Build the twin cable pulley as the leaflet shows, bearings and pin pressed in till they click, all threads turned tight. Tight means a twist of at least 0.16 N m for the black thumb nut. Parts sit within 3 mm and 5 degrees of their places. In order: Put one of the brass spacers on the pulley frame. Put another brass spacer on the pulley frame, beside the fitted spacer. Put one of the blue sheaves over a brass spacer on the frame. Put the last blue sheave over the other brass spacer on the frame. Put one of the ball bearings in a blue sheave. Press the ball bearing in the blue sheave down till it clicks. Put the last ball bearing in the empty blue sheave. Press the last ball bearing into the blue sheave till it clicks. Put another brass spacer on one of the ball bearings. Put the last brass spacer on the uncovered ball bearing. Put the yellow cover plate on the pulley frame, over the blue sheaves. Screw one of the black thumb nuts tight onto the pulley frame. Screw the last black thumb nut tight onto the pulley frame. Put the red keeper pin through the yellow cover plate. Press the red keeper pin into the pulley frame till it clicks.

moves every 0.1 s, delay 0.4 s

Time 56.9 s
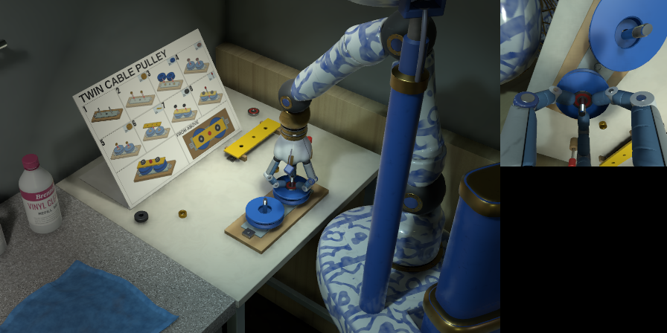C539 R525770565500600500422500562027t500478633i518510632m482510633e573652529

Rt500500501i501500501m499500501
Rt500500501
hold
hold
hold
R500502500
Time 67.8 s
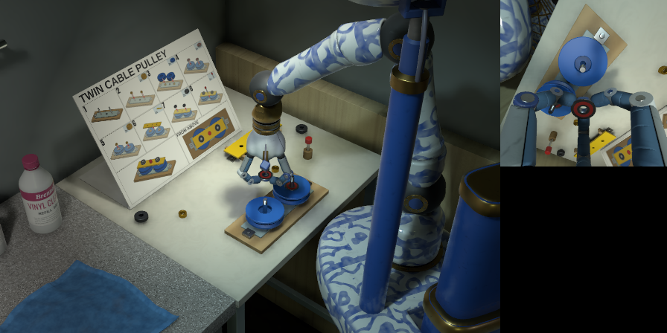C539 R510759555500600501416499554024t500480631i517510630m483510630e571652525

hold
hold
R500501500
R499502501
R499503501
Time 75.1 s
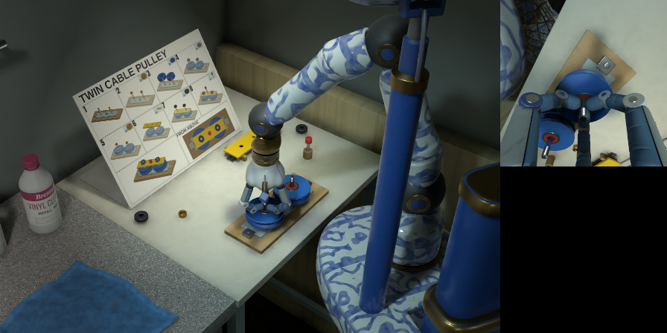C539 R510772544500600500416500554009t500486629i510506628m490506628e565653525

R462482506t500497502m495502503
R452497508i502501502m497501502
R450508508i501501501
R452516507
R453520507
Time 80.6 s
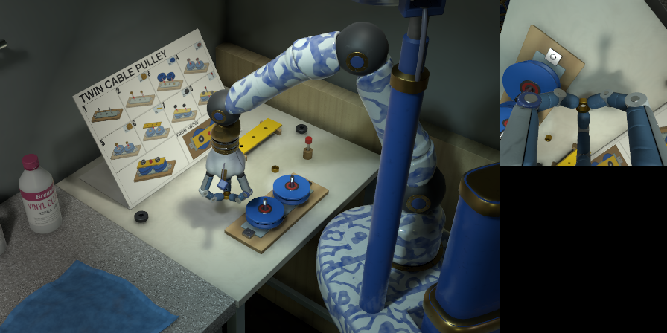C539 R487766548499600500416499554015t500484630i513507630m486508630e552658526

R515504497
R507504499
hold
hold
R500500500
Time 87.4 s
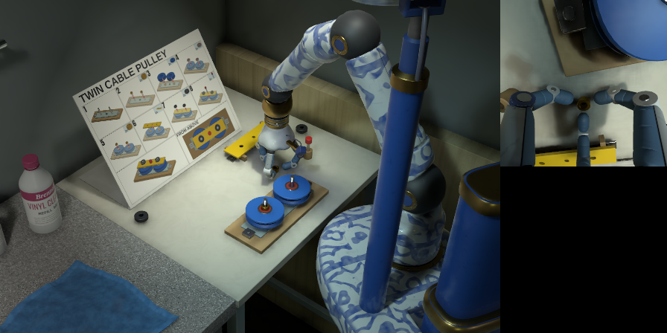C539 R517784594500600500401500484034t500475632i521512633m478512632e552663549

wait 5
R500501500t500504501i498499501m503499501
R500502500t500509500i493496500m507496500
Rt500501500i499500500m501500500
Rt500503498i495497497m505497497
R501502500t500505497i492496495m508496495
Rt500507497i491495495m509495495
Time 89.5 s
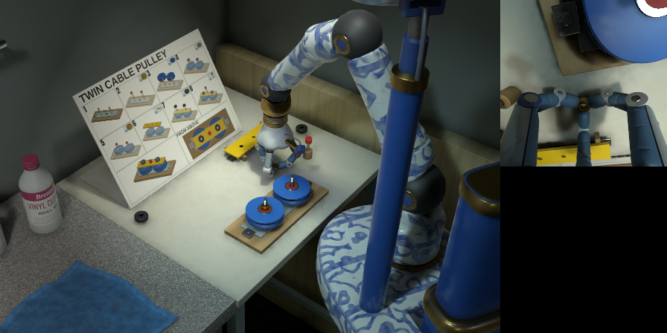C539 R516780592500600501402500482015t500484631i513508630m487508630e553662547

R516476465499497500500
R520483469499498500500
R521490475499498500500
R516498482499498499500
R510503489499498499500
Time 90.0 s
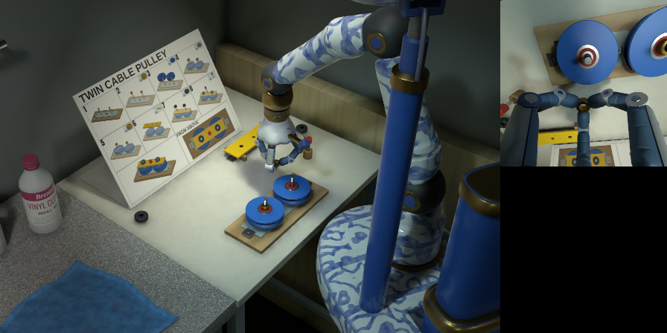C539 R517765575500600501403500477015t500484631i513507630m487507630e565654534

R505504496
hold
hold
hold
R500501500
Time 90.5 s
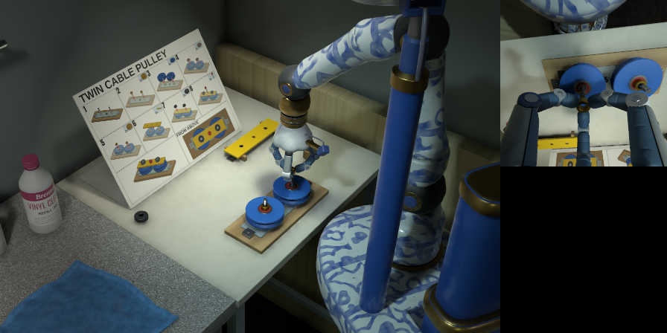C539 R525762564500600500404500473015t500484631i513507630m487507630e578650526

R500503500
R500504500
R500504500
R500504500
R500503500
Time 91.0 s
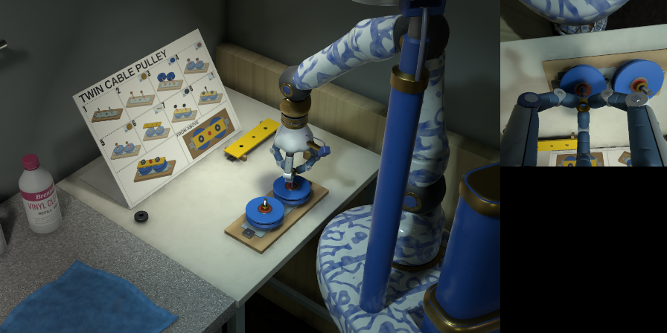C539 R526763564500600500404500473015t500484631i513507630m487507630e578650527

R500503500
R500502500
R500503500
R500504500
R500504500
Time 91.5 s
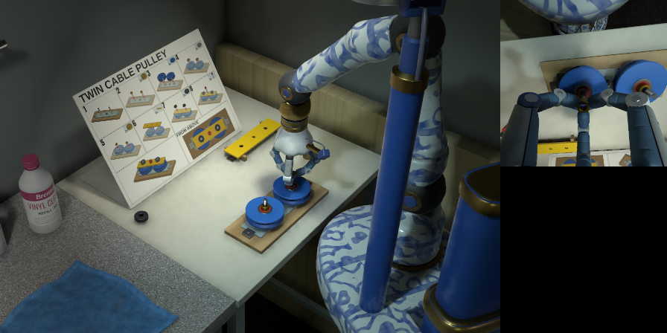C539 R526765564500600500404500473015t500484631i513507630m487507630e576651527

R500504500
R500505500
R500505500
R500505500
R500504500
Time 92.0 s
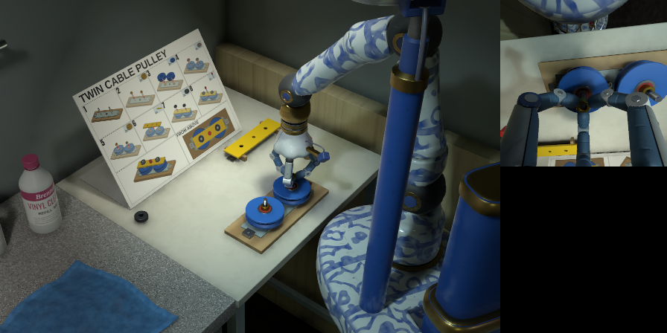C539 R526767565500600500404500473015t500484631i513507630m487507630e575651528

R500504500
R500505500
R500505500
R500504500
R500503500
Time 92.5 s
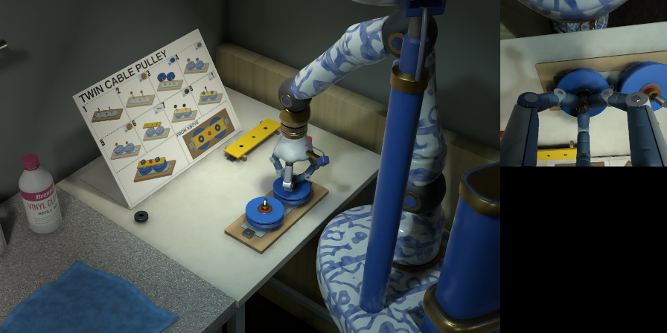C539 R526770565500600500404500473015t500484631i513507630m487507630e573651529

hold
hold
R500500500
hold
Rt500502499i497498499m503499499
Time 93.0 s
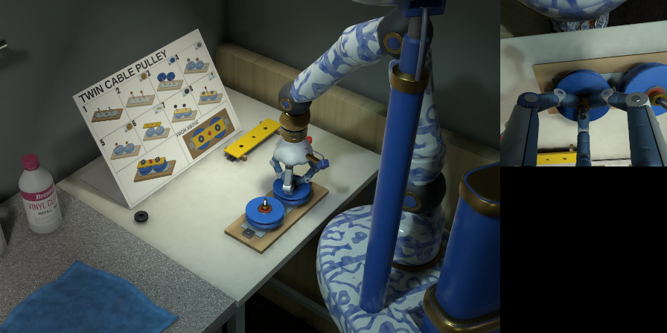C539 R526772564500600500404500473015t500484631i513507630m487507630e571652530

R500499500t500501500i499500500m501500500
R500498500t500499500i501500500m499500500
Rt500498500i501501500m498500500
R500493500t500498499i502501499m498501499
R500483500t500497499i502502499m498501499
R500476500t500494501i505503501m495503501
R500475500i505503502m495503502
R500481500m496503502
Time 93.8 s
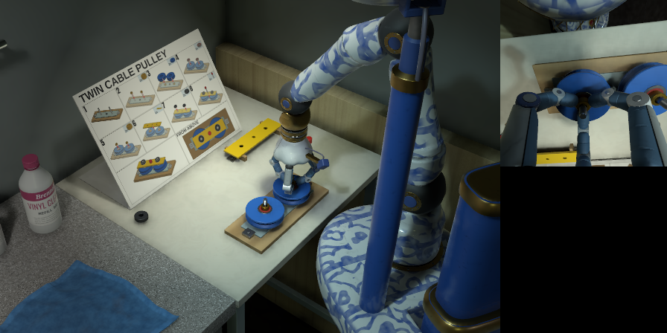C539 R526771564500600500404500473019t500482631i515508631m485508631e572652530

R500490500i503502501m497502501
Rt500499501i502501501
hold
hold
Rt500498502i502501503m498502503
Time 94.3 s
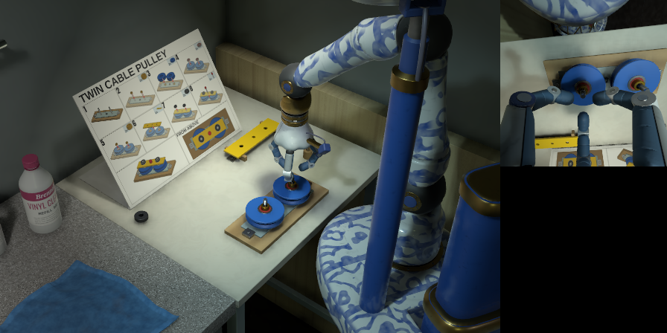C539 R526761564500600500404500473030t500476632i520511632m480511632e579650526

Rt500486510i513507511m488507511
Rt500469515i530518516m470518516
Rt500456512i540523512m460523512
Rt500459503i536521503m464521503
Rt500473498i523513498m477513498
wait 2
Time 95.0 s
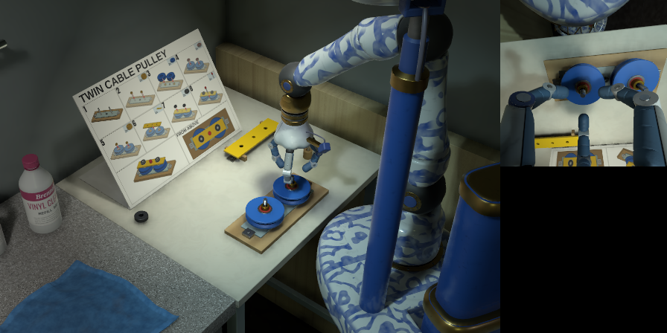C539 R526760564500600500404500473062t500461643i534520644m466520643e579650526

hold
hold
hold
R496501510500505500500t500509500i495497500m505497500
R492502520500510500500t500513500i490494500m510494500
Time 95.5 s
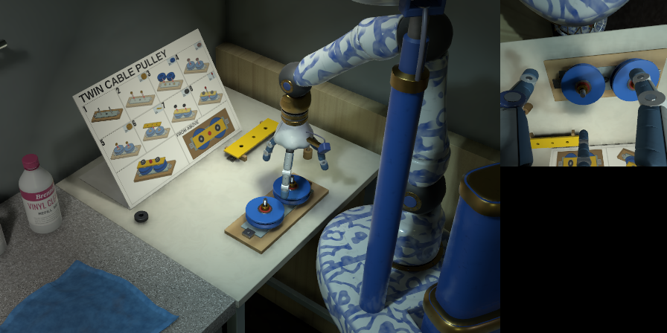C539 R526760564500600500404500473142t500419647i571541647m429541647e579650526

R488502531501513500500t500512500i490495500m510494500
R485502538501514500500t500508500i491495499m509495499
R483503543500516500500t500506500i491495499m510495499
R482504545500517501500t500505500i491495500m510494500
R482505545501518501500t500505500i490494500m510494500e470515522
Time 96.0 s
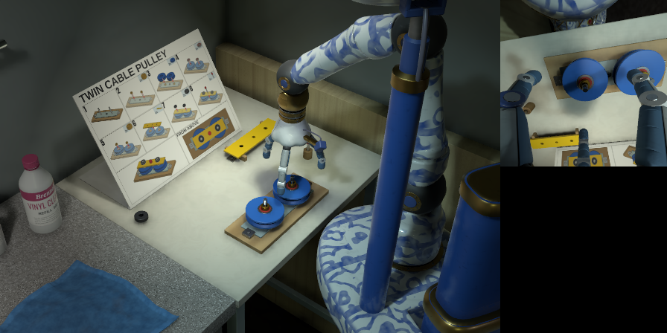C539 R524761569500600499402500480135t500426647i566538647m434538647e576651528

R481505546501519500500t500506500i496497500m505497500
R481506546501519500500t500507500i496498500m504498500
R482507546501518501500t500501500i499499500
R482509545501518501500t500500501i492496500m508495500
R482512544501518500500t500499500i498499500m501499500
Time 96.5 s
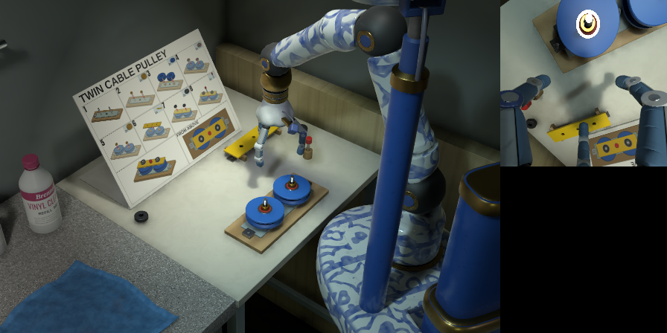C539 R515763591500600499401500511104t500437647i552530647m449529646e560657540

R484514539501517500500t500502500
R487515530501515501500t500505499m497502500
R492515519502513501500
R496513510502511501500
R498507504501507501500
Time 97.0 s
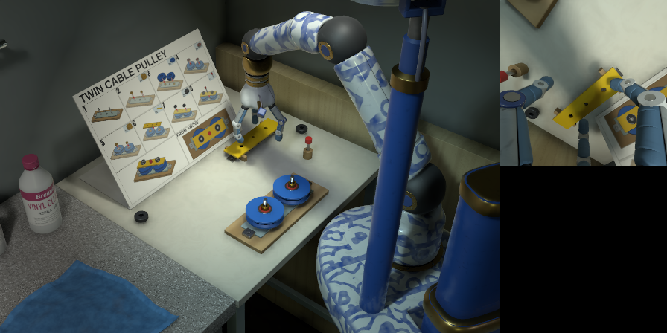C539 R505767616501600499410501544091t500441647i545526647m456525646e545670555

hold
R500500500
hold
hold
R501504500
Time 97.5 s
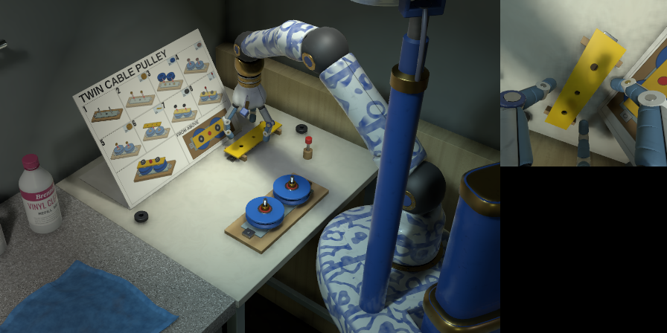C539 R501774625500600500422500562091t500446646i546527647m454527646e539679562

R502508500
R502509500
R501508500
R501506500
R501504500
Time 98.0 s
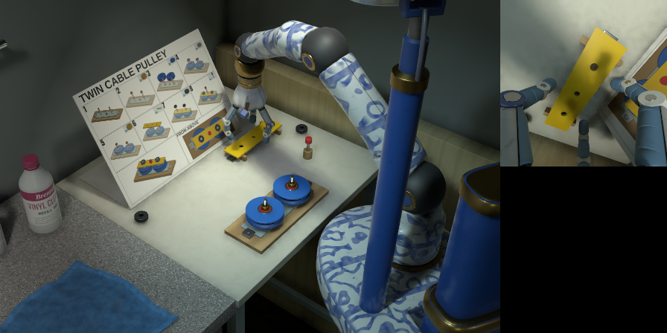C539 R501776625500600500422500563091t500446646i546527647m454527646e539679562

R500502500
R500501500
hold
hold
Rt500503500i498499500m503498500
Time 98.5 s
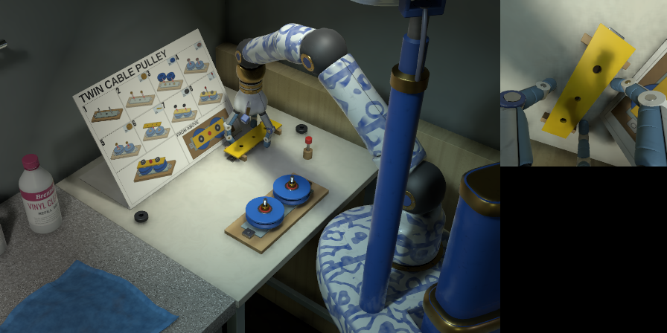C539 R501779625500600500422500563091t500446646i546527647m454527646e539680563

Rt500509500i493496500m507496500
Rt500512500i490494500m511494500
Rt500512500i490494500m510494500
Rt500511500i490494500m510494500
Rt500501500i497498499m503498499
Rt500506499i492494498m508495498
Rt500512497i487490496m513490496
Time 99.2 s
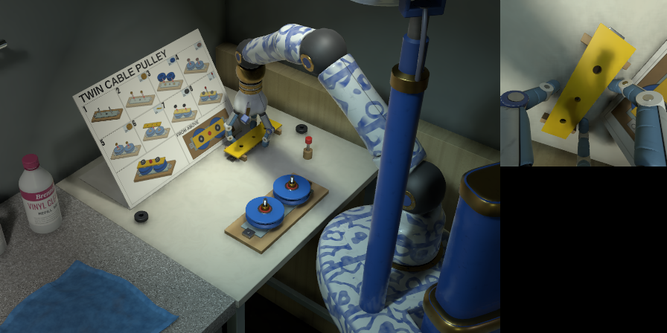C539 R501779625500600500422500563078t500454646i541524647m459524646e539680563

Rt500515496i486489495m514489495
Rt500519496i486488496m513488496
Rt500520495i491488497m509488497
Rt500518496i494488498m507488498
Ri496487497m505487497
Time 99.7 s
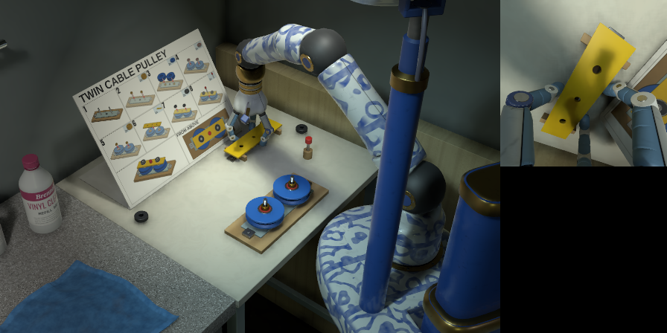C539 R501779625500600500422500563061t500459647i532520646m469520646e539680563

hold
Ri489490496m511490496
R500494499
R500483497
R501474487
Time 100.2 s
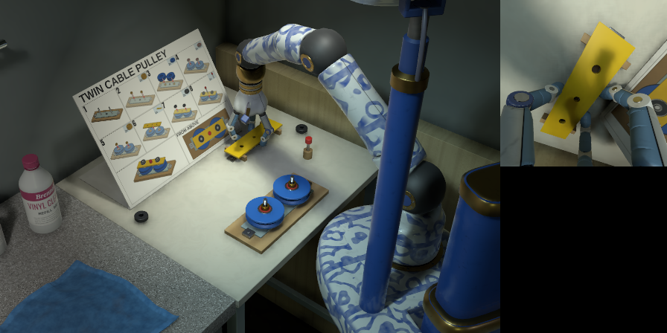C539 R501779625500600500422499563054t500459647i526519645m474519645e539680563

R502470472
R502470460e510472467
R502472453
R503475450
R504476448i495489496m505489496
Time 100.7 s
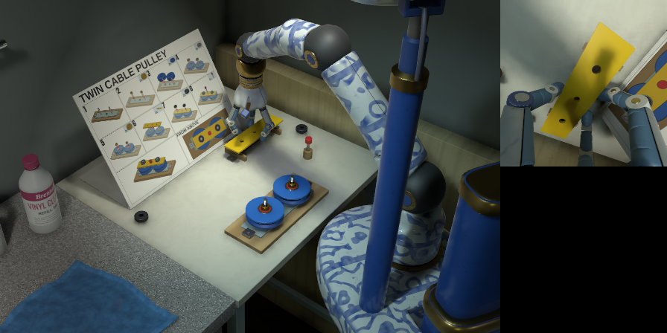C539 R501773623500600500422499563050t500459647i522519645m478519645e541677560

R505478447
R505480447
R506482447
R507484446
R509488446
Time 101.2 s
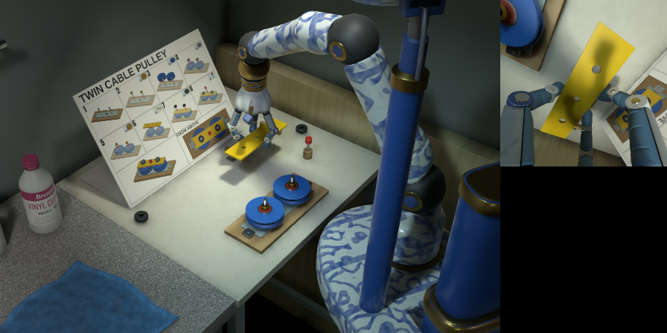C539 R503758595499600501422499563049t500459647i522519645m479519644e550661541

R512493446
R515502454
R518514468
R517520485
R512518498
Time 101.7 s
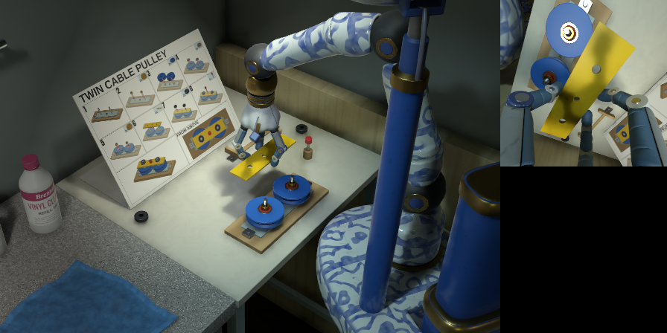C539 R507751566499600501422499563050t500459647i522519644m479519644e567652528

R507511503i496488497m504488497
hold
hold
hold
R500499500i494490497m506490497
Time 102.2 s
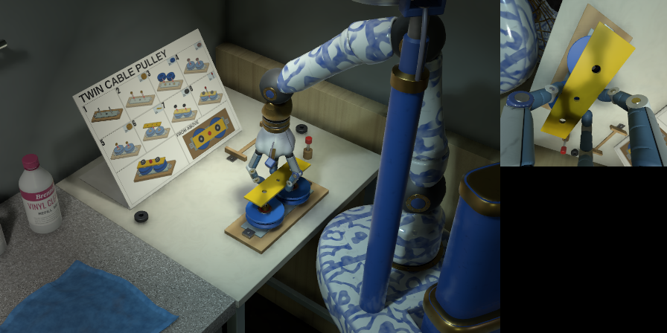C539 R515759556499600501422499563050t500459647i522519644m479519644e576651525

hold
R500501500
R500503500501500501500
R500503500502500501500
R500503500
R500503500
R500503500
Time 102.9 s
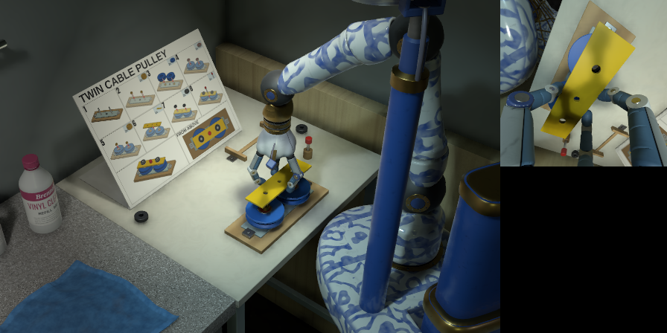C539 R516760556500600500422499563050t500459647i522519644m479519644e575651525

R500502500
R500501500
R500501500
hold
R501500500
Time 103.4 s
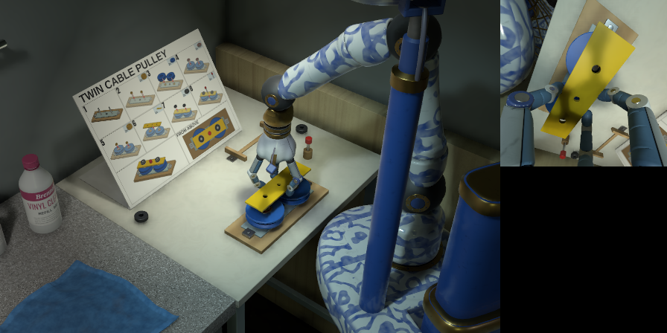C539 R515762556499600502422498563050t500459647i522519644m479519644e574651525

R501501500
R500502500
R500503500
R500504500
R500504500
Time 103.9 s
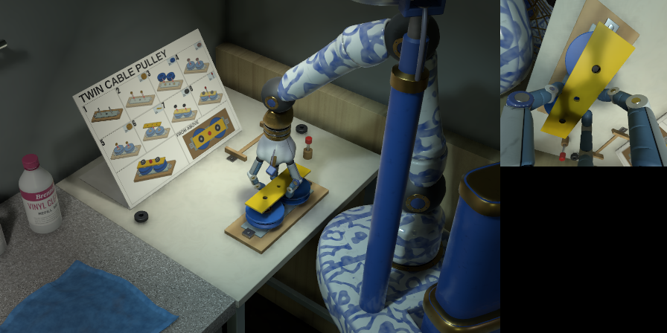C539 R515763556499600502422498563050t500459647i522519644m479519644e573651525

R500502500
R500501500
hold
R500500500
R500500500
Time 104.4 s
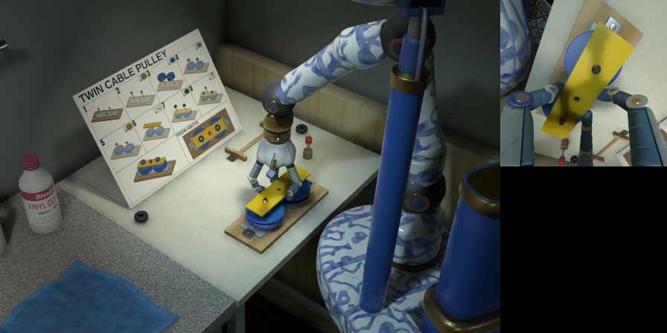C539 R515766556499600502422498563050t500459647i522519644m479519644e571651525

R501501500
R501502500
R500502500
R500501500
hold
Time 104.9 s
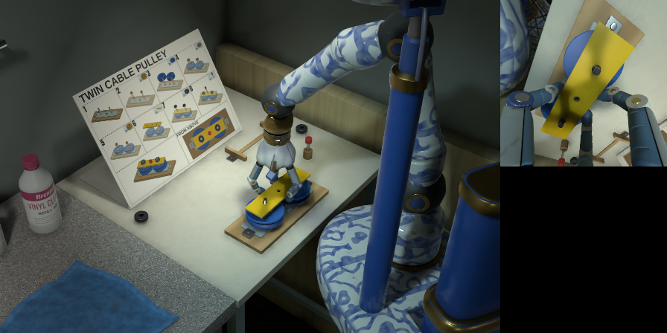C539 R515767556499600502422498563050t500459647i522519644m479519644e571651526

hold
Rt500514497i495493498m505493498
Rt500505499i498497499m502497499
Rt500499500i501500500m499500500
R500498500t500499500i501500500m499500500
Rt500499500i502501500m498500500
R500497500t500499500i503501500m497501500
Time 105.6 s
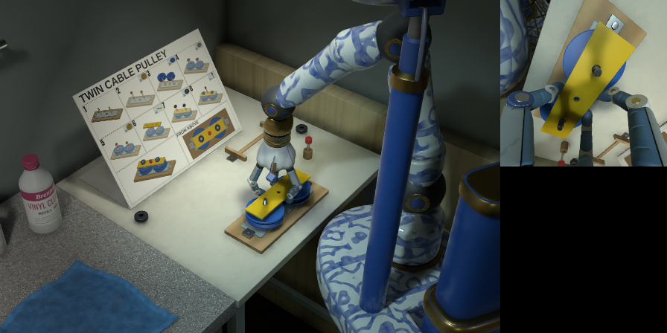C539 R515768556499600502422498563050t500459647i522519644m479519644e570652526

R500490500t500495500i508503501m492503501
R500484500t500489499i517505501m481506501
R501488500t500485500i521507502m478507502
Rt500491500
Rt500498500
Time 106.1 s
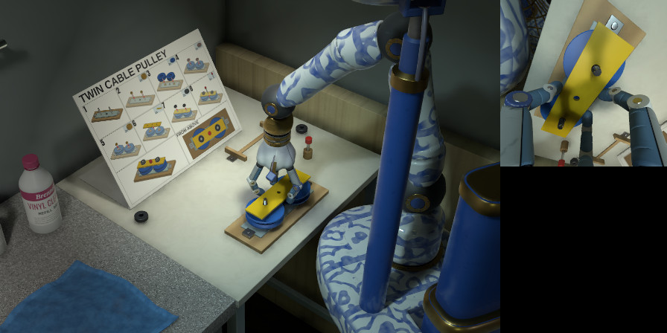C539 R515767556499600502422498563054t500456647i523520645m478520645e570652526

Rt500503500i504501500m496501500
R499499501t500504500i498497500m502497500
R493495507500499500500t500509500i492494500m508494500
R486492515500497500500t500512500i490494500m510494500
R481489526500496500500t500511500i490494500m510494500
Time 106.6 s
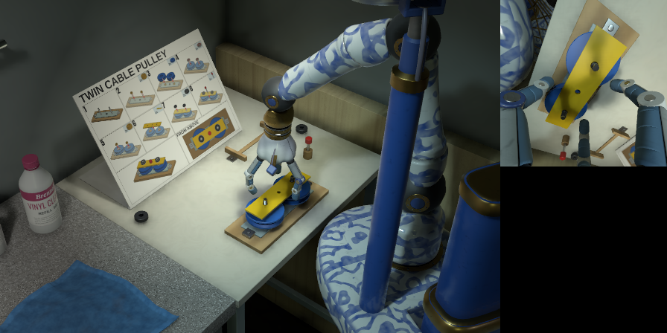C539 R516763556499600502422498563093t500442647i545528647m454528647e574651525

R481488536500495500500t500512500i490494500m510494500
R487490545500495500500t500512500i490494500m510494500
R494492550500494500500t500503499i497498499m503498499
R502496552500494500500t500507498i490494497m510495497e481508516
R509500551500494500500t500501500i499499500m501500500
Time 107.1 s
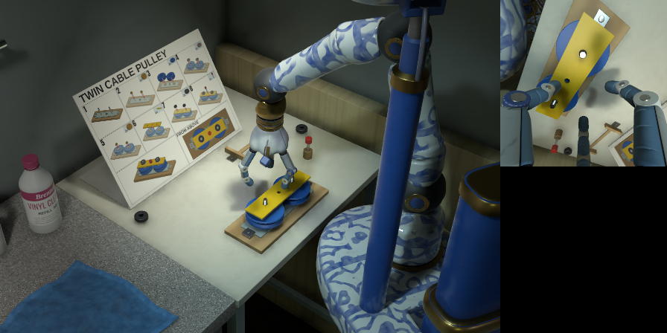C539 R510760562499600502420498560072t500455647i537522647m462522647e569652527

R515503550501493500500t500507499i493496499m507496499
R519506549501493500500t500500501i502501501m499501501
R522508548501494500500t500502500i497498500m503498500
R524510546500494500500t500499501i503502501m497501501
R527512545500494500500m498501501
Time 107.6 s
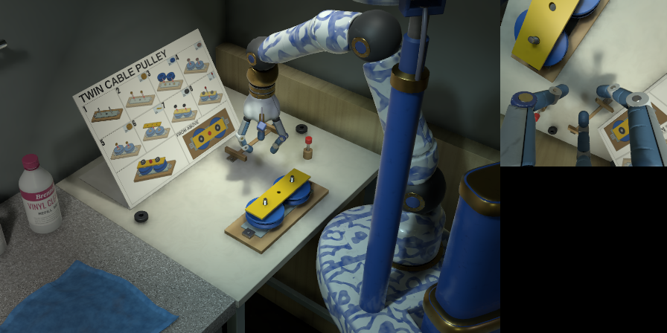C539 R508756589499600501414499551047t500467646i526515645m474515645e558656536

R527514543501494500500
R528516541501494500500
R528519539500494500500
R526520533500494500500
R521520526501495499500
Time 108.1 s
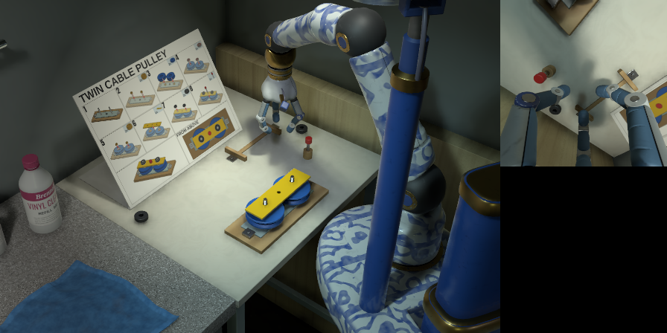C539 R519761612499600500409499541045t500468646i526515646m474515646e554662550

R514517516501496499500e497512514
R508514509500496500500
R503508504
hold
hold
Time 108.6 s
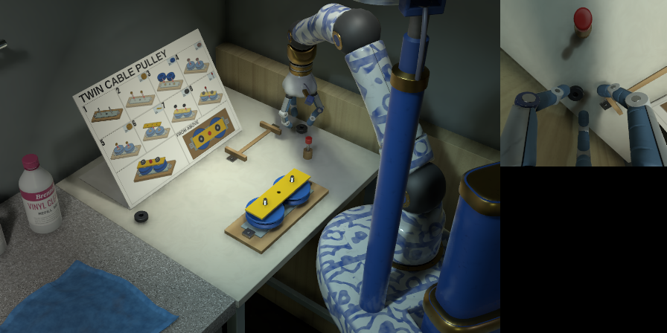C539 R534771634500600500404500529048t500468647i528516647m473516647e555671565

hold
R501504500
R501508500
R501509500
R500508500
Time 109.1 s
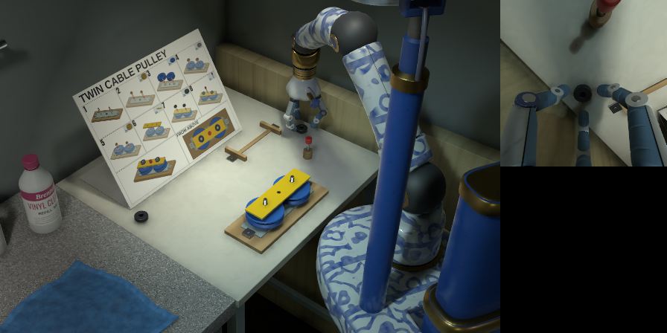C539 R536775636500600500403500526048t500468647i528516647m473516647e554673568

R500507500
R500505500
hold
R500500500
R500500500
